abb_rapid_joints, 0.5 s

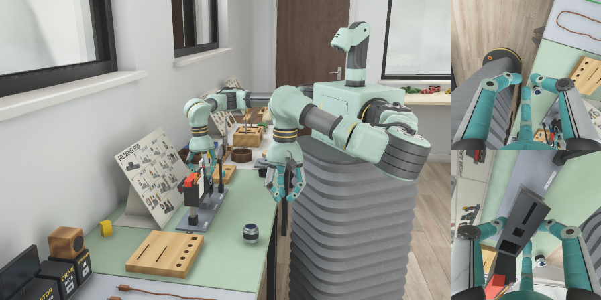R joints 86 44 -86 98 -122 110 51, 500 -220 148, -8 8 -99, -84 54 11, 46, tips 0 -42 147, 24 13 145, -20 14 145. L joints 94 56 -76 117 -128 131 29, 424 280 254, 1 0 -100, 97 24 0, 18, tips 0 17 146, 15 -8 146, -15 -8 146. Torso joints 430. Base. Camera 842 1113 670, -29 -91 -30, -95 31 -2
T_ROB_R: MoveAbsJ [86.4,43.7,-86.2,97.7,-121.6,109.7,51.2], vmax, fine, tool0;
T_ROB_R: g_MoveTo 46.1;
T_ROB_R: Set_thumb [0.0,-41.9,146.5];
T_ROB_R: Set_index [23.9,12.7,145.3];
T_ROB_R: Set_middle [-19.5,14.1,145.2];
T_ROB_L: MoveAbsJ [93.9,56.1,-75.5,117.1,-128.2,131.5,28.5], vmax, fine, tool0;
T_ROB_L: g_MoveTo 17.9;
T_ROB_L: Set_thumb [0.0,17.1,146.2];
T_ROB_L: Set_index [14.6,-8.4,146.2];
T_ROB_L: Set_middle [-14.7,-8.3,146.4];
Set_torso [429.8];
Set_base [0.0,0.0,0.0];

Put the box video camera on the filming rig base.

T_ROB_R: MoveAbsJ [87.1,42.5,-88.4,101.5,-126.7,110.1,55.7], vmax, fine, tool0;
T_ROB_R: g_MoveTo 31.4;
T_ROB_R: Set_thumb [0.0,-7.6,133.6];
T_ROB_R: Set_index [13.9,-8.2,136.9];
T_ROB_R: Set_middle [-6.4,-11.3,132.6];
T_ROB_L: MoveAbsJ [93.8,56.1,-75.6,117.0,-128.3,131.4,28.5], vmax, fine, tool0;
T_ROB_L: g_MoveTo 17.5;
T_ROB_L: Set_thumb [0.0,17.0,146.2];
T_ROB_L: Set_index [14.7,-8.4,146.2];
T_ROB_L: Set_middle [-15.0,-8.4,146.4];
